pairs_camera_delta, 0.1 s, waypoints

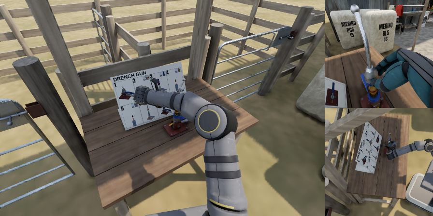R 73 -25 777, 26 6 97, 93 24 -26, 16, tips 10 25 103, 15 55 105, 4 53 104. Base. Camera 710, 0 -73 -68

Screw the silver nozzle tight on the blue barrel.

position x=+3 y=-4 z=+4 rotation rx=+0.4 ry=+0.0 rz=-0.1 grip=-15 thumb thumb_x=+7 thumb_y=+14 thumb_z=-4 index index_x=+1 index_y=-11 index_z=-3 middle middle_x=+0 middle_y=-4 middle_z=-1 | base forward=+0 left=-1 turn_left=+0.0
